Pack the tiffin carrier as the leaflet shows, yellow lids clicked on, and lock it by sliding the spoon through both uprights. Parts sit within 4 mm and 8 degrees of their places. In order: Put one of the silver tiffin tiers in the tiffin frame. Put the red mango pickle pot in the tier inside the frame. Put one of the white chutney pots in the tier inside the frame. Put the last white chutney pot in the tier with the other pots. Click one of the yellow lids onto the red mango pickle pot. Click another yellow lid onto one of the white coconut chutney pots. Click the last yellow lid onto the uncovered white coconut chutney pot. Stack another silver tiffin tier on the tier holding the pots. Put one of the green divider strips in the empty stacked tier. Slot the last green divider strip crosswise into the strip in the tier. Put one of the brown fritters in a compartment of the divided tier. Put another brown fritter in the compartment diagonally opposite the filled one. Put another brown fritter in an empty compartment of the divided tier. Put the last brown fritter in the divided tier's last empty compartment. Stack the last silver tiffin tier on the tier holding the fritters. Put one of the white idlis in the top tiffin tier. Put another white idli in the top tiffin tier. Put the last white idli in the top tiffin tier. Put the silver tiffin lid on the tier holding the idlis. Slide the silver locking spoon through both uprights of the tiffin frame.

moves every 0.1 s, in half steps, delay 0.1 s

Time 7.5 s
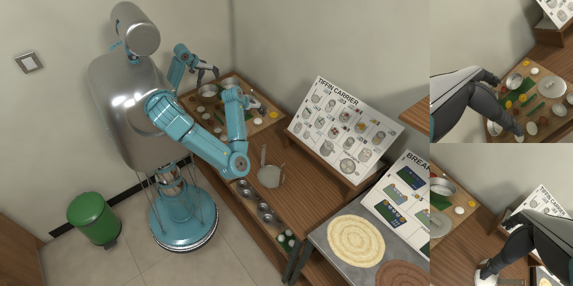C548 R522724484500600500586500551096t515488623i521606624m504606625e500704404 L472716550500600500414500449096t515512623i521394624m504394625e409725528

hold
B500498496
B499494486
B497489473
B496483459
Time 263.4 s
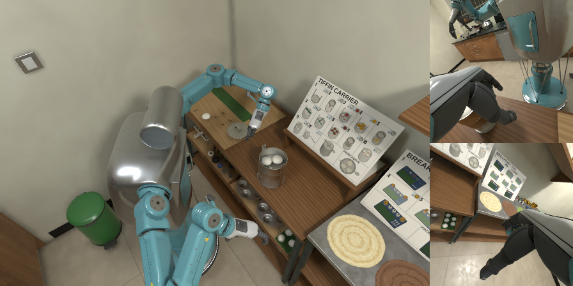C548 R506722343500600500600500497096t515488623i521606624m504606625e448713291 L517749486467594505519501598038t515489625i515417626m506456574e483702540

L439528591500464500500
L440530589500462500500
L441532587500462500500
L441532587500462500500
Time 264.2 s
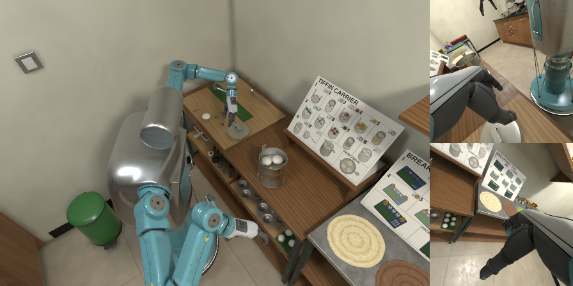C548 R506722343500600500600500497096t515488623i521606624m504606625e449713291 L492762523470594486463502593038t515489625i515417626m506456574e434705559

L438534590500462500500e409504488
L440536589500464500500
L438536587501466501500
L438536587503468500500
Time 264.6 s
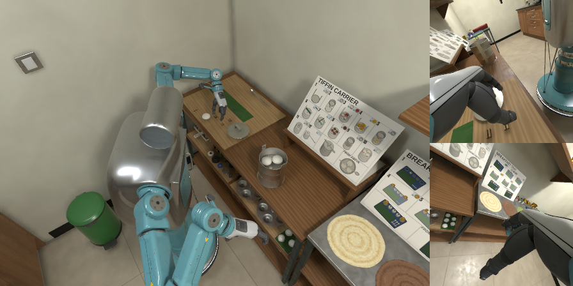C548 R506722343500600500600500497096t515488623i521606624m504606625e448713291 L479770542475594478439502579038t515489625i515417626m506456574e415705557

L438536587503470500500
L441534584500472500500
L450530574500478500500
L463524554501486501500
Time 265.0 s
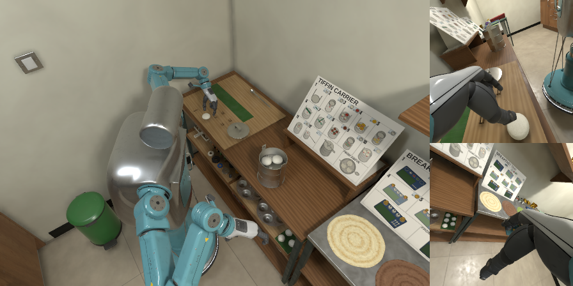C548 R506722343500600500600500497096t515488623i521606624m504606625e448713291 L466777560480594473423502564038t515489625i515417626m506456574e406705555

L477514534501492501500
L489506515
hold
hold
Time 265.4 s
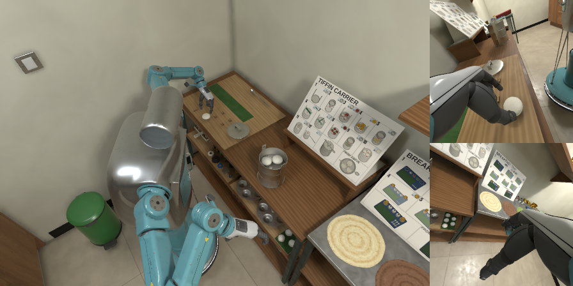C548 R506722343500600500600500497096t515488623i521606624m504606625e448713291 L462780566481594473420502560038t515489625i515417626m506456574e405707554

hold
L499518496t500503500i500497500
L498536491501500499500
L498542491
L499538496
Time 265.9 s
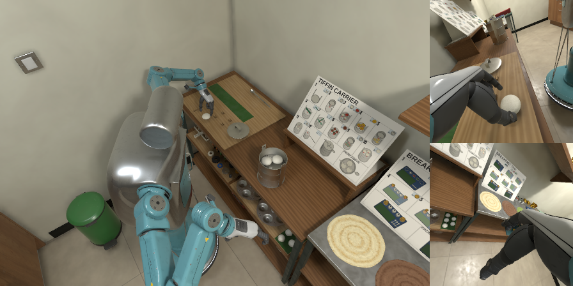C548 R506722343500600500600500497096t515488623i521606624m504606625e449713291 L461785565482595473420501560041t515491625i515414626m506456574e406707554

L499530499
L500524500
L500514500
hold
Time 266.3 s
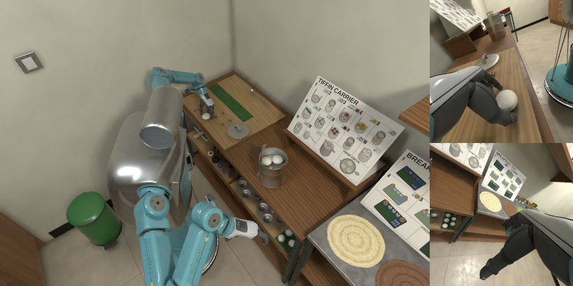C548 R506722343500600500600500497096t515488623i521606624m504606625e449713291 L461791565482595473420502560042t515492625i515414626m506456574e408710555

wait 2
Lt500495500i500503500
Lt500489500i500509500
Lt500489500i500510500
Lt500490500i500510500
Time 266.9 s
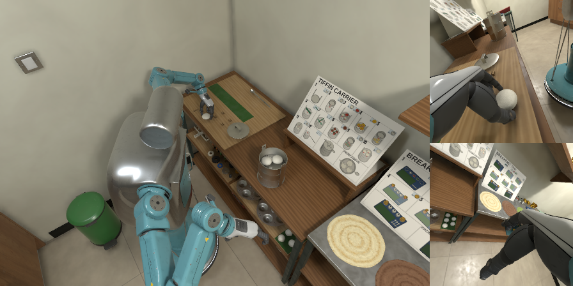C548 R506722343500600500600500497096t515488623i521606624m504606625e449713291 L461791565482595473420501560032t515485625i515420626m506456574e408710555

Lt500501499i500502499
Lt501499499i501505499m500500498
L500494500i501504499m500500497
L500482500t501494500i501505500m500500497
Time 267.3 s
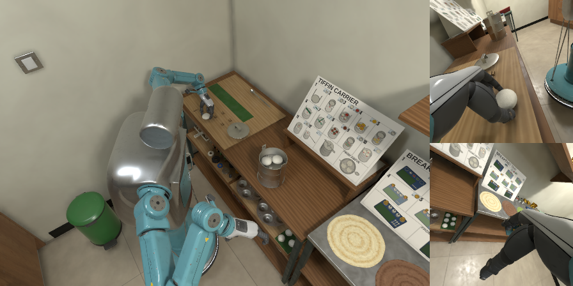C548 R506722343500600500600500497096t515488623i521606624m504606625e449713291 L461791565482595473420501560031t515485624i515422625m506456573e408710555

L509464492t500494500i500504500m500500497
L524446479500498500500m500500497
L541438461500496500500m500500497
L556438445500492500500
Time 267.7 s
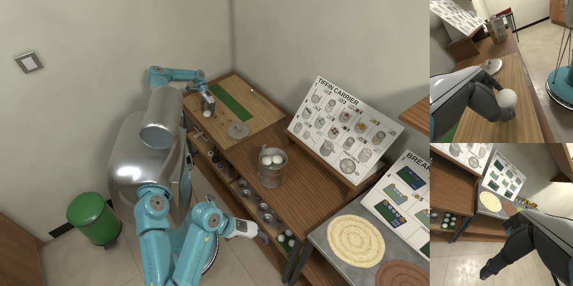C548 R506722343500600500600500497096t515488623i521606624m504606625e449713291 L465782562482595474419501559030t515484624i515422626m506456569e405707554

L566444433499490501500
L569450428499488501500
L570454425499488499500e504494502
L570458422499486499500
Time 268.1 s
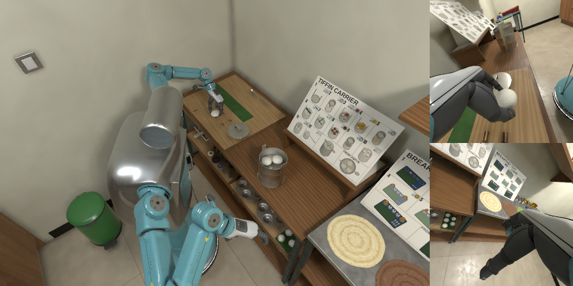C548 R506722343500600500600500497096t515488623i521606624m504606625e449713291 L479770547483595472415500553030t515484624i515422626m506456567e405703554

L570460419499486499500
L567464419499486499500
L566464417499484499500
L566466417500484500500
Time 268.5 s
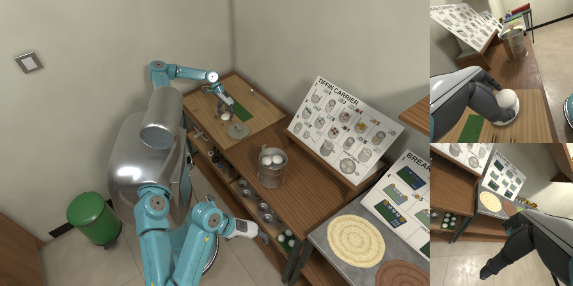C548 R506722343500600500600500497096t515488623i521606624m504606625e449713291 L494762530487595471410501544030t515484624i515422626m506456567e409701556

L566466415500484500500
L565468413499482499500
L563468412499482499500
L562470410499482499500
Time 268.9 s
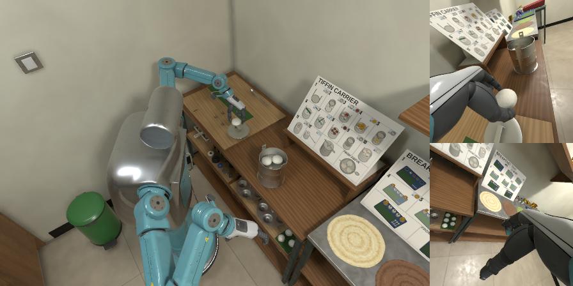C548 R506722343500600500600500497096t515488623i521606624m504606625e449713291 L508755511490595470406501533029t515484624i515422626m506456567e421699558

L562472410499482499500
L559472410499484499500
L558472408499484499500
L556474407499484499500
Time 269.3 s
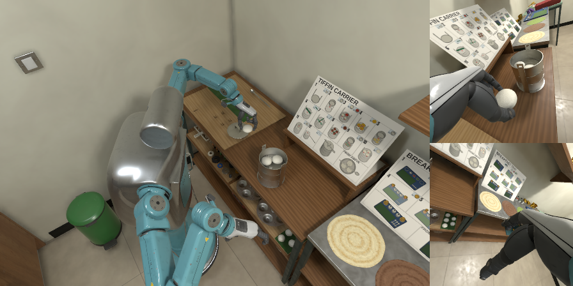C548 R506722343500600500600500497096t515488623i521606624m504606625e449713291 L521749492494595469402501522029t515484624i515422626m506456567e440704559

L557474404500484500500e619516469
L555476406500484500500
L554478404500484500500
L551482401499486499500
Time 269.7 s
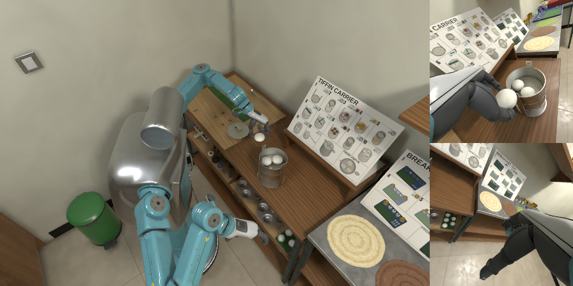C548 R506722343500600500600500497096t515488623i521606624m504606625e449713291 L533744472498595468401501511029t515484624i515422626m506456567e466707552

L548486401499488499500
L545490404500490500500
L536500417500492500500
L525512441499494499500
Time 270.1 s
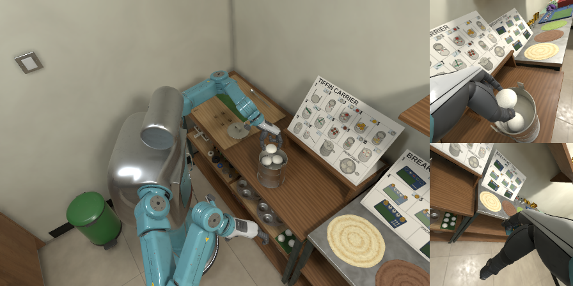C548 R506722343500600500600500497096t515488623i521606624m504606625e449713291 L543741451500595468400501502029t515484624i515422626m506456567e488709536

L513516467499496499500
L505508488
L500502497t499496499i501505499
hold
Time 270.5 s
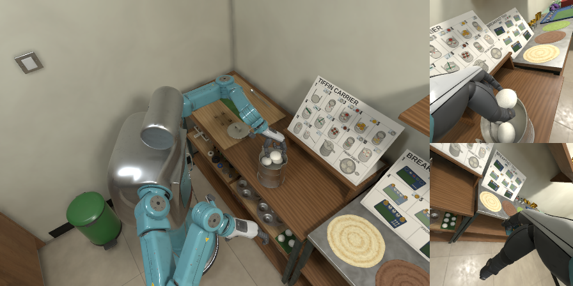C548 R506722343500600500600500497096t515488623i521606624m504606625e449713291 L546743444501595467400501500029t515484624i515422625m506456567e494711528

hold
L499520501
L499542501e494514502
L500560500e494522502
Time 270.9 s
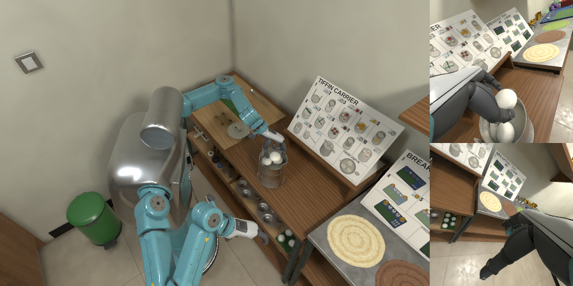C548 R506722343500600500600500497096t515488623i521606624m504606625e449713291 L545746444501595467400501500030t514484624i516423625m506456567e494711529

L500566500e493530501
L499564501e493532501
L500550503e494524500
L500536500
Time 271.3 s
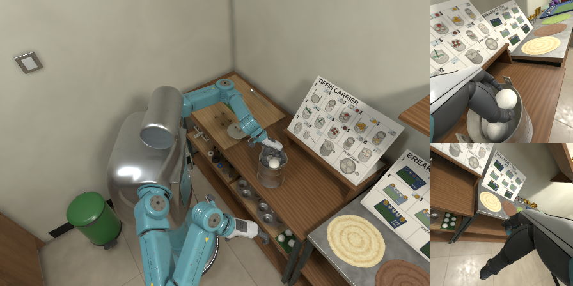C548 R506722343500600500600500497096t515488623i521606624m504606625e449713291 L545759445501595467400501500030t514484624i516423625m506456567e493717529

L500524500
L500518500t501495500i500504500
L501516501
L500518500
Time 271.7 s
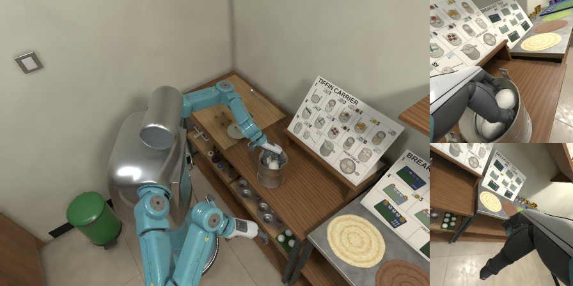C548 R506722343500600500600500497096t515488623i521606624m504606625e449713291 L545765445502594467400502500030t514484624i515423625m506456567e492720529

L499518499
L500510500
hold
hold
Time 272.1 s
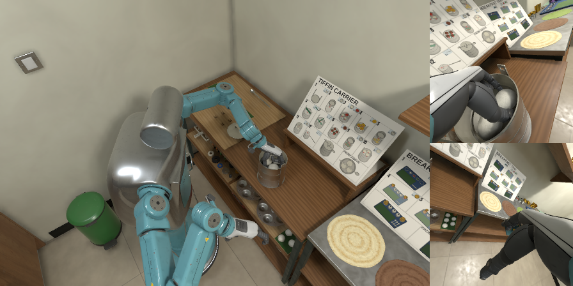C548 R506722343500600500600500497096t515488623i521606624m504606625e449713291 L545767445501594467400501500030t515484624i515423625m506456567e492722529

hold
Lt500498500i500502500
Lt500499500i500501500
Lt500501500i500499500
Lt500502500i500498500
Lt500502500i500498500
Lt500503500i500497500
Li500498500
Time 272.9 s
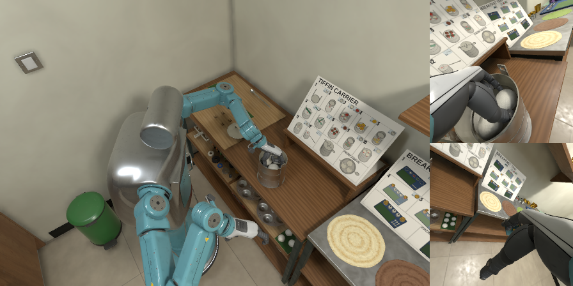C548 R506722343500600500600500497096t515488623i521606624m504606625e449713291 L545767445501594467400501500033t514486624i515420625m506456567e492722529

Lm500500501
L500496500m500500504
L500488500t501500500m500500505
L500472500m500500505
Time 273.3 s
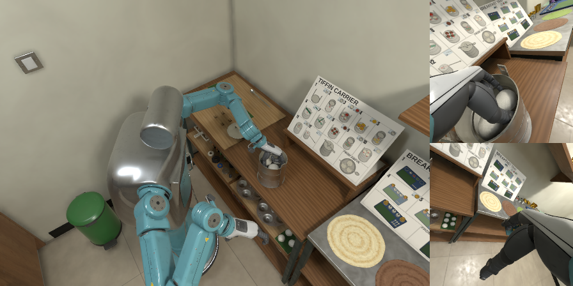C548 R506722343500600500600500497096t515488623i521606624m504606625e449713291 L545767445501594467400501500036t514488624i515419625m506457570e492722529

L500452500
L500430500501500499500e508460500
L500410503504500499500
L498408513511500501500
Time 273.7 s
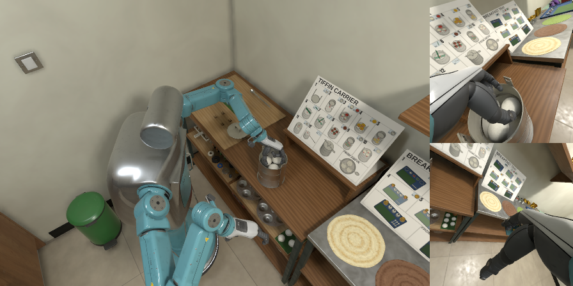C548 R506722343500600500600500497096t515488623i521606624m504606625e449713291 L545755445502595468400502500036t515488624i515419625m506457574e493717529

L497424527524500503500
L498440537532500503500
L499448538534500502500
L499456533531500502500
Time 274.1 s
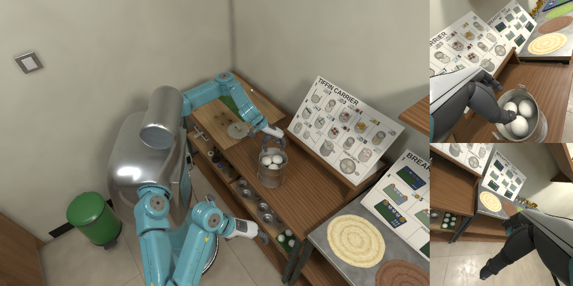C548 R506722343500600500600500497096t515488623i521606624m504606625e449713291 L545739451501599485400501500036t515488624i515419625m506457574e495706528

L501468526524500500500
L500480516514500501500
hold
hold
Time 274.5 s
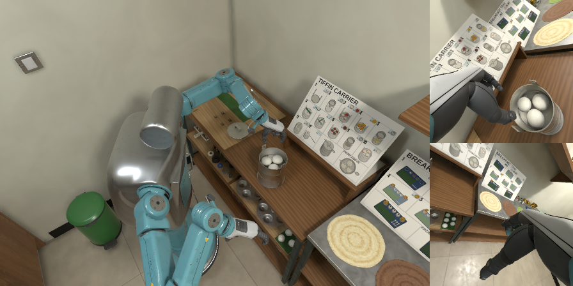C548 R506722343500600500600500497096t515488623i521606624m504606625e449713291 L545733457500600500400500500036t515488624i515419625m506457574e496699526

L500500500
hold
L494506511501502499500
L484518530501508499500e475504535
L474532552500516500500
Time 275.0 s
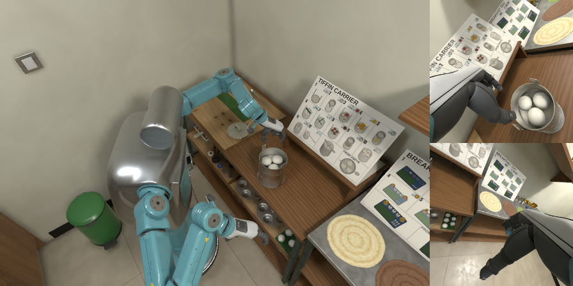C548 R506722343500600500600500497096t515488623i521606624m504606625e449713291 L544734457501600500400501501036t515488624i515419625m506457574e496699526

L464540574499522501500
L457548587501530501500
L454550589501534501500
L455550588500538500500
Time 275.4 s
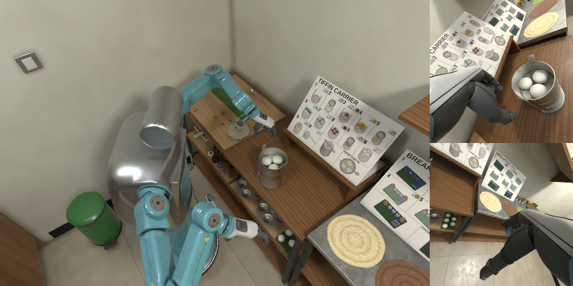C548 R506722343500600500600500497096t515488623i521606624m504606625e449713291 L536743474501600501402500520036t515488624i515419625m506457574e482704542

L457550587499538501500
L457550587500538503500
L458548585501540501500
L458546585500540500500
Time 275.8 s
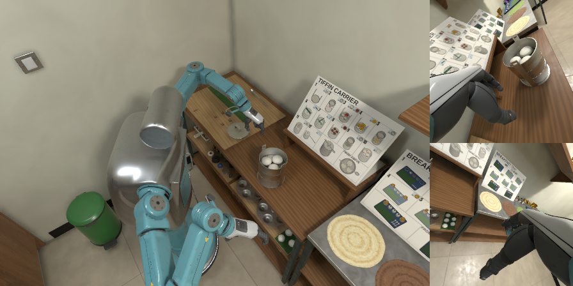C548 R506722343500600500600500497096t515488623i521606624m504606625e449713291 L527754493500600500411500546036t515488624i515419625m506457574e457706556

L458548585500540500500
L457550587500540500500
L455550588500538500500
L455550588501536501500
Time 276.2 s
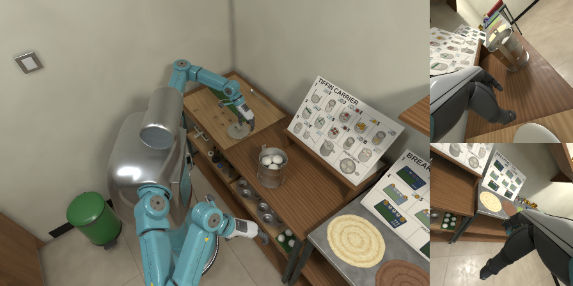C548 R506722343500600500600500497096t515488623i521606624m504606625e449713291 L517764511501600500428500570036t515488624i515419625m506457574e439704559

L457548587501532501500
L463542576500526500500
L471532558500520500500e486506502
L482520534503512500500
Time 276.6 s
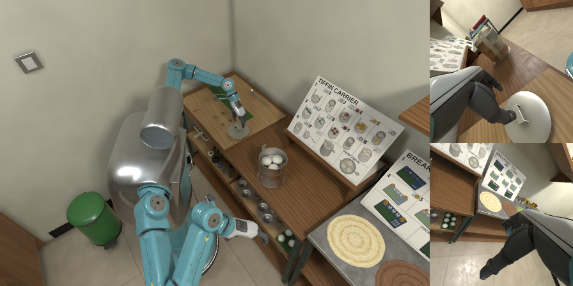C548 R506722343500600500600500497096t515488623i521606624m504606625e449713291 L509774529500600500444501583036t515488624i515419625m506457574e432703559

L494508514
hold
hold
hold
L503520500499502501500
